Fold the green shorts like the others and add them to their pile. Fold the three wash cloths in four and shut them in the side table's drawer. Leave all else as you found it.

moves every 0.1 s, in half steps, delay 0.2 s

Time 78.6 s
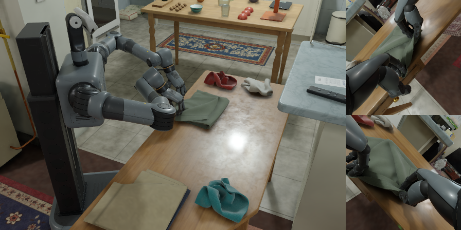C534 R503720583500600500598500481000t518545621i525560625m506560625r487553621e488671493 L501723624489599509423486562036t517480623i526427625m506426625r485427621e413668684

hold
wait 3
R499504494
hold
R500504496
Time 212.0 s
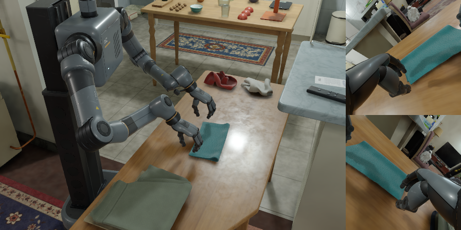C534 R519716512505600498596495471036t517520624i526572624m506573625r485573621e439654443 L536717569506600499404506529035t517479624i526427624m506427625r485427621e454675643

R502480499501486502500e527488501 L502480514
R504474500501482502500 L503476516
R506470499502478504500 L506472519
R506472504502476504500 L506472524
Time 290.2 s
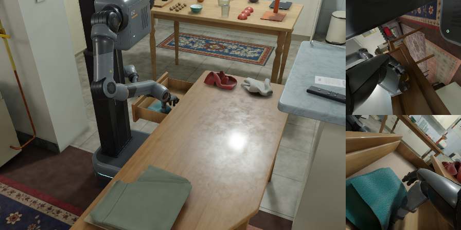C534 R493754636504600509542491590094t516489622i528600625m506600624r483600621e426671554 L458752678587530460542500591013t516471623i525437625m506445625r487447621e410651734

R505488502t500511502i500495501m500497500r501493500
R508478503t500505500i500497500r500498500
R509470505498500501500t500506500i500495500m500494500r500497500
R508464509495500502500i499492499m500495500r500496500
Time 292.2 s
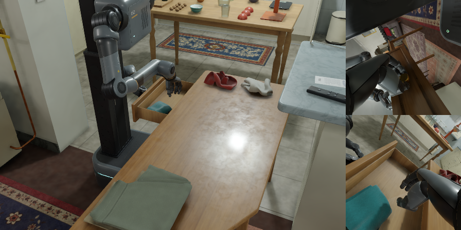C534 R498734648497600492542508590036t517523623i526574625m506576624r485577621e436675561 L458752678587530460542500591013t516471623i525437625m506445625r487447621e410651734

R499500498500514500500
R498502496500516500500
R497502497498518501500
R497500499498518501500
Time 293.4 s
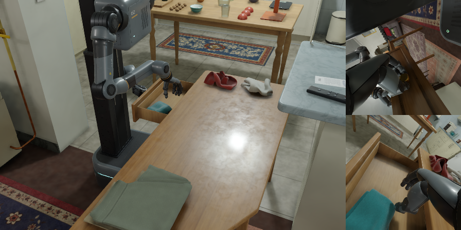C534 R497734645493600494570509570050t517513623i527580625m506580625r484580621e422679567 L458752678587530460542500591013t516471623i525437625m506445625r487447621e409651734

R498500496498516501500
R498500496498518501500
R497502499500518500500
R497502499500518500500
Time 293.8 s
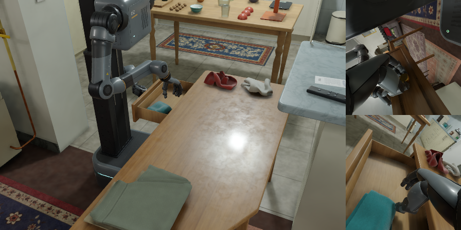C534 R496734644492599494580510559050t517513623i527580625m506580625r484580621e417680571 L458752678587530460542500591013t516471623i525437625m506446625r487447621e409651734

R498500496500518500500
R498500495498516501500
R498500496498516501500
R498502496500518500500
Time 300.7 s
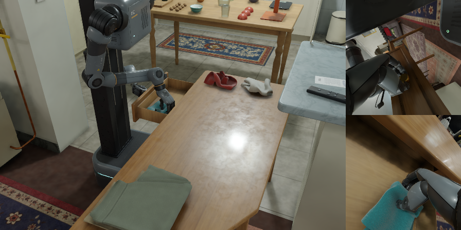C534 R489754634479597508576522439035t517522623i526573624m506574624r485574621e402683604 L458752678587530460542500591013t516471623i525437625m506446625r487447621e410651734

R497502503502500504500t503530489i499483495m500489497r500495500
R497502503503500503500t503523491i499486496m500491498r500495500
R497502503504500505500r500495500
R495504504505500507500t504520492i499487496m500492498r500495500
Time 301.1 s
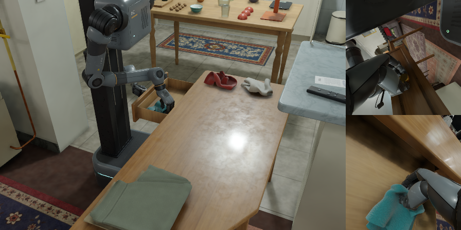C534 R488754634477597509575524439012t516537620i525563622m506567623r486568621e402683605 L458752678587530460542500591013t516471623i525437625m506446625r487447621e410651734

R495504504505500507500t504522491i499486496m500492498r500496500
R493504505505498507500r500497500
R495504504506498508500t504523491i499485496m500492498r500498500
R495504504506500508500t504523490i499484495m500491498r500498500
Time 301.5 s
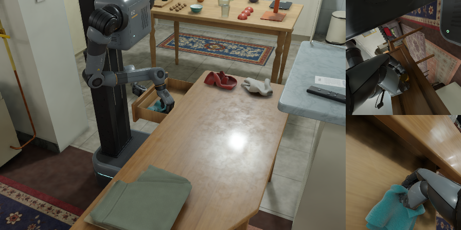C534 R487754635472595513575530440010t517537621i525562623m506564623r486562621e402683605 L458752678587530460542500591013t516471623i525437625m506446625r487447621e410651734

Rt504524490r500498500
Rt504525489i499483494m500490497r500497500
R498502501501500502500t504526489
Ri499483494
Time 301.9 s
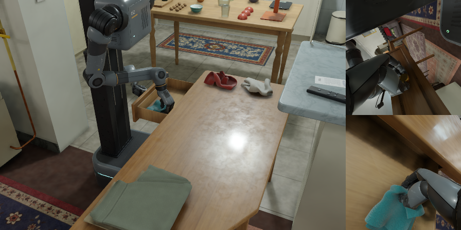C534 R487754635469594515573534441010t516536621i525562623m506563624r486560621e403683606 L458752678587530460542500591013t516471623i525437625m506446625r487447621e410651734

Rt504527488i499483494m500490497r500498500
R499504503
Ri499482494
Rm500490496r500498499
Rt504528487
Ri498482493m500490496
Rt504529487r500498500
R501498502500500500500m500489496
R497488503501498497500i498481493e497500479
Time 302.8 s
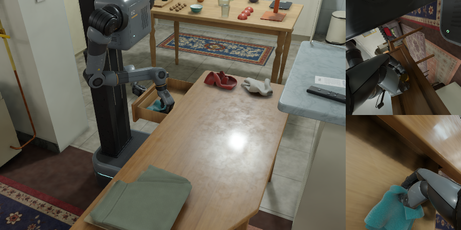C534 R487754635469594516573534441009t516536622i525561624m506562624r487557621e403683606 L458752678587530460542500591013t516471623i525437625m506446625r487447621e410651734

R493478505503498497500e494500466
R492466508502498495500e487496475
R494456511504498494500t504530486m500489495r500499500
R493450514503496492500i498481492e472490506
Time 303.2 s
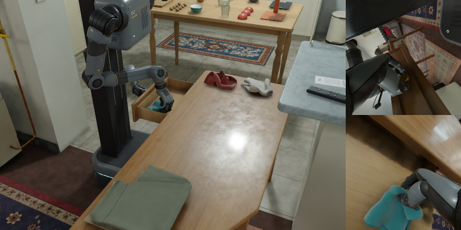C534 R486750636471594517574533442009t516536622i525560624m506561625r487556621e403683603 L458752678587530460542500591013t516471623i525437625m506446625r487447621e409651734

R495450518501492493500r500499500e475492507
R496450521500486496500
R500454524498480496500
R499458527498478496500
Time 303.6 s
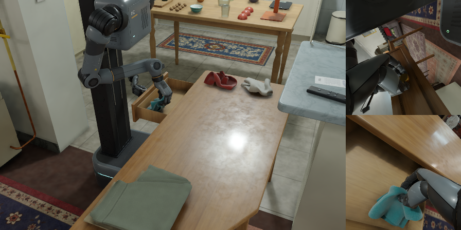C534 R485739639475595517578530446008t517536622i525560624m506561625r487555621e398682603 L458752678587530460542500591013t516471623i525437625m506446625r487447621e409651734

R498462525498478496500t504530486
R500468520498478496500
R502472514498478496500
R501478508499478498500
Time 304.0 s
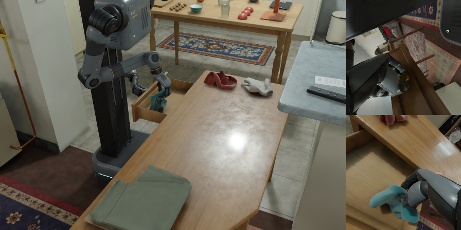C534 R485730644476596512587527459008t518536623i525560625m506561625r487555621e398682602 L458752678587530460542500591013t516471623i525437625m506446625r487447621e409651734

R500482504500476500500
R501484502501476502500r500499500
R501484502501478502500t502530486
R501486502500478500500
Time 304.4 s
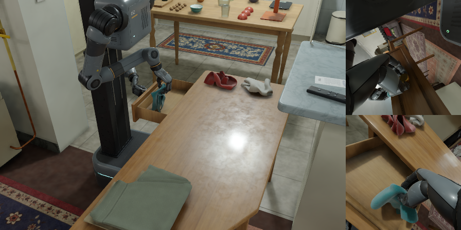C534 R485725645475597506593526476008t519536623i525560625m506561625r487554621e400683598 L458752678587530460542500591013t516471623i525437625m506446625r487447621e409651734

R501486502500476500500
R501486502500476500500
R501488502500478500500
R501490502500478500500
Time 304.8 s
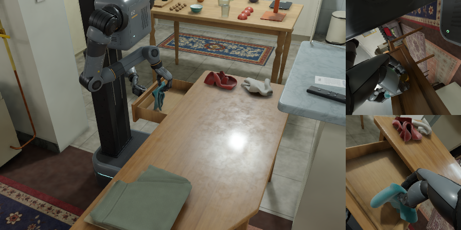C534 R485722645474597503596526490008t520536623i525561625m506560624r487554621e401683596 L458752678587530460542500591013t516471623i525437625m506446625r487447621e409651734

R501490502503478501500e512500473
R503490501502478499500
R503492501500476500500m500490496
R503494501500476500500
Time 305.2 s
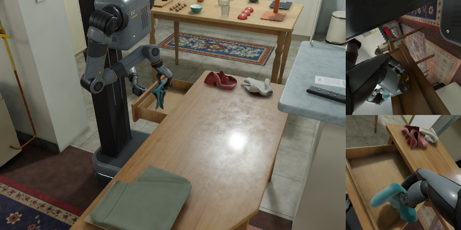C534 R485719645474597498596526507008t521536623i525561625m506560624r487554621e405683590 L458752678587530460542500591013t516471623i525437625m506446625r487447621e409651734

R503496501500478500500
R503496501500480500500t500530486
R503498501500482500500
R503500501500486500500i498479492m500490496
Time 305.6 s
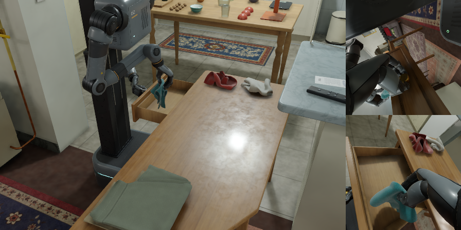C534 R486718645475597494594526521007t522536623i525561625m506559624r487554621e407683587 L458752678587530460542500591013t516471623i525437625m506446625r487447621e409651734

R501500502500490500500
R501500502500494500500r500499500
Rt499531485i498478491
Rm500490495
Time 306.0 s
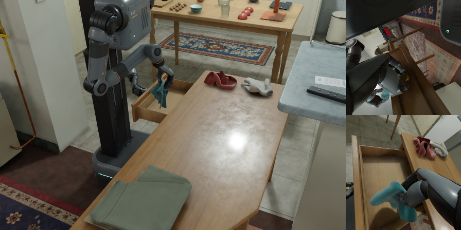C534 R486718645476597492592526530007t522537623i525561625m506559625r487554621e409683585 L458752678587530460542500591013t516471623i525437625m506446625r487447621e409651734

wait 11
L501502502500500500500
hold
hold
hold
L501502502500500500500
hold
hold
hold
Re503498488
Re525494458
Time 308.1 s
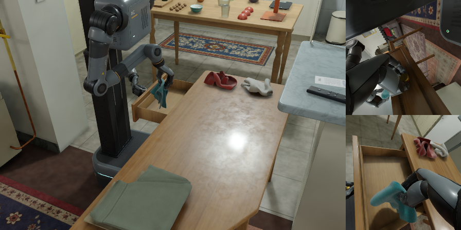C534 R486718645476597492592526530007t522537623i525561625m506558624r487553621e409683585 L458752678587529460542500591013t516471623i525437625m506446625r487447621e410651735

Re551490432
R500502500e564482422
Re569476424
R500502500501498502500e572470431
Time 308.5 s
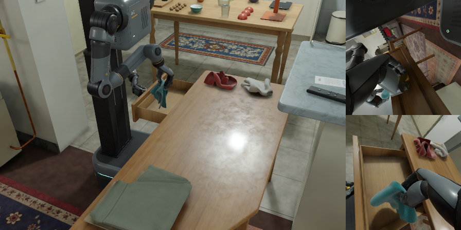C534 R486718645476597492592525530007t522537623i525561625m506558624r487553621e415683578 L458752678587529460542500591013t516471623i525437625m506446625r487447621e410651735

Re573466437 Lt504472490i499519493m500509496
Re574460444 Lt504469488i498520492m500510495
Re576456449
R500502500e576450454 Lt504473490i499518493m500509496
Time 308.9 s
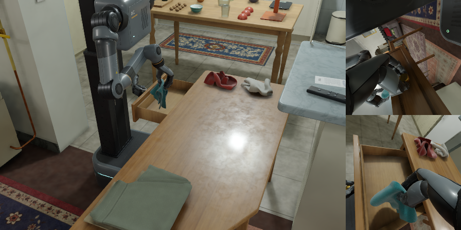C534 R486718645476597492592525531007t522537623i525561625m506558624r487553621e431677564 L458752678587529460542500591013t516471623i525437625m506446625r487447621e410651735

Re575446461 Lt503477492i499516494m500508496
Re578442468 Lt504474491i499518493m500509496
R500500500499500503500e577440475 Lt503478494i499515495m500507497
Re573436481 Lt504477492i499516494
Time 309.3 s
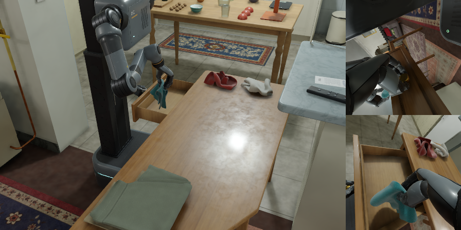C534 R486718645476597492592525531007t522537623i525561625m506558624r487553621e448667555 L458752678587529460542500591013t516471623i525437625m506446625r487447621e410651735

Re571434488 Lt504473491i499518494m500509496
R501502502e572430495 Lt503478493i499515495m500507497
Re570428500 Lt504477492i499516494m500508496
Re567426508 Lt504474491i499518493m500509496
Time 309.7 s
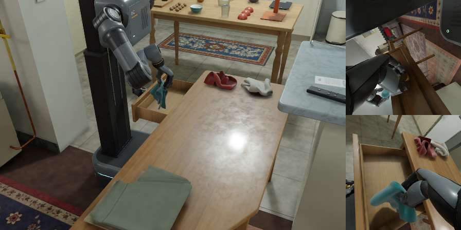C534 R486718645475597492592526530007t522537623i525561625m506558624r487553621e465654552 L458752678587529460542500591013t516471623i525437625m506446625r487447621e410651735

R503500501e566424515 Lt504477492i499516494m500508496
R502500499e562420523 Lt504474491i499518494m500509496
Re557422530 Lt504477492i499516494m500508496
R502500499500500500500e554420538 Lt504474491i499518494
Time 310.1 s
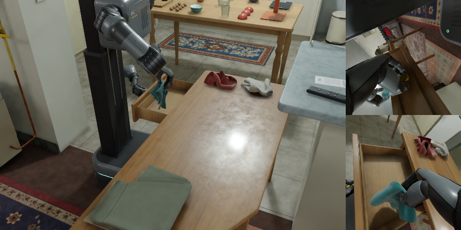C534 R486718645476597492592526531007t522537623i525561625m506558624r487553621e480639554 L458752678587529460542500591013t516471623i525437625m506446625r487447621e410651735

Re550420544 Lt503479493i499515494
Re543424549 Lt504475491i499517493
R503494501498502501500e531436541 Lt502487496i499509497m500504498
R504484498498504501500e510462513 Lt500499500i500500501m500500501
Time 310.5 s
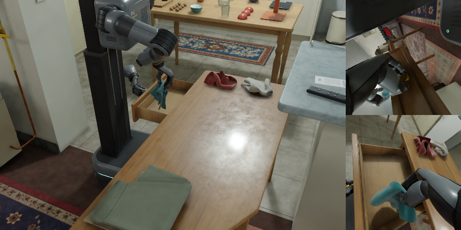C534 R486718645476597492592525531007t522537623i525561625m506558624r487553621e492622563 L458752678587529460542500591013t516471623i525437625m506446625r487447621e410651735

R505472498500506500500e498474495 Lt500501500i500499500m500499500r500499500
R509464496500508500500e495472485 Lt500502500i500499500m500498500r500498500
R511458495500510500500e492464482 Lt500502499i500499499m500498499r500497500
R514456492499514503500e489460479 Lt500502500i500498500m500497500r500496500
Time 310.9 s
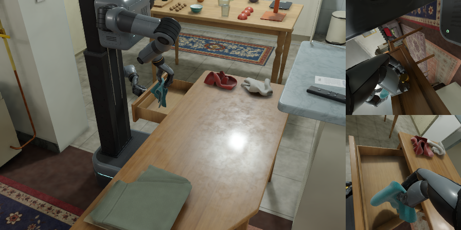C534 R487712644475597493593525526007t522537623i525561625m506558624r487553621e496611567 L458752678587530460542500591017t515473623i525434625m506444625r487446621e410651735

R516460491499512503500e493444494 Lt501507500i501492500m500488500r499489500
R516470493500510500500t500531485e505414531 Lt501512501i501487500m500481499r499485500
R514476498502508499500e511372580 Lt501509501i501489500m500484499r498481500
R515478494500508500500e500342629 Li500495500m500489500
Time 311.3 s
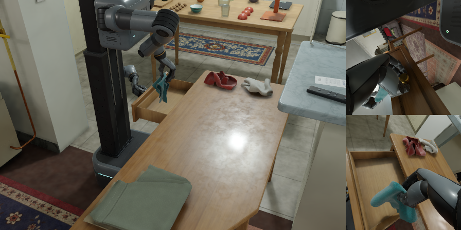C534 R489705642474596496595526519007t521537623i525561625m506559624r487553621e495603566 L458752678587530460542499591027t516477623i526430625m506437625r486439621e410651735

R520476485496514502500e479360623 L501500502t501500500
R526476480496520502500e469400583 Li500501500
R532476477500524500500e469436540 Li500501500
R538478477500528500500e477462501
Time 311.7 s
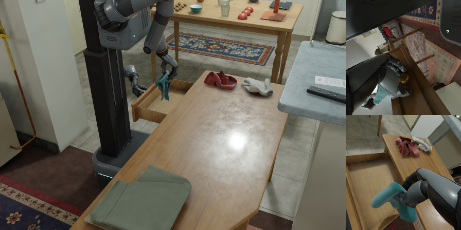C534 R493699639473596498596527508007t520536623i525561625m506559624r487553621e493570592 L458752678587530460542500591044t517484624i526422625m506423625r485423621e410651735

R543480474500530500500e482484469
R548482475497530499500e488500447
R548484470497530499500e490506441 L498502501
R550486469500530500500e490506448 L498500501
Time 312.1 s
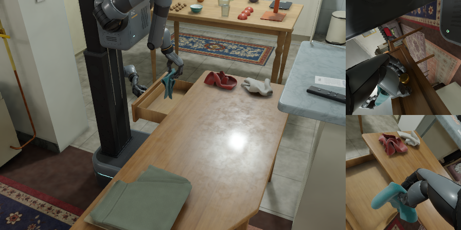C534 R501695634474596503596526490007t519536623i525561625m506559625r487553621e490565591 L458752678587530460542500591044t517483624i526423625m506423625r485423621e410651734

R551488467500530500500e490508452 L498492501501500502500
R549490468498530501500e489506465 L499482503
R545492469498530501500e491508469 L499470503
R544494470500530500500r500499499e494514466 L500460504e496464530
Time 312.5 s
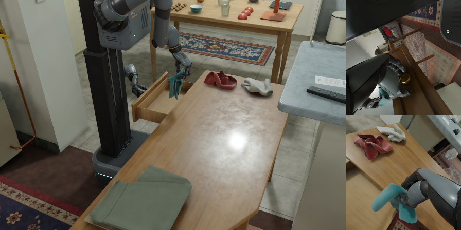C534 R512692627475596509591527468007t517536623i525560625m506560625r487553621e488566580 L458751677587530460542499591044t517483624i526423625m506423625r485423621e409650735

R543496468500530500500e495512469 L500452504e520460566
R544498466498528501500e496506482 L498448505498498501500e537460584
R546498465497528499500e495502489 L496448506e543460577
R543496464500528500500r500498500e495502489 L496450506e542462567
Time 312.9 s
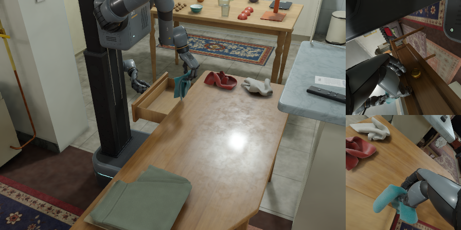C534 R522691619477596515580527446007t516536623i525560625m506560625r487554621e486569574 L458740678587531460542500591044t517483624i526423625m506423625r485423621e412641747

R540496463500530500500e495502489 L497458503501500502500e538468551
R540498461500530500500t506532485e498504490 L502466504e532474538
R538498462500528500500m500488495 L514472503502500504500e529478531
R536498462498528501500 L528478499503500507500e526482526
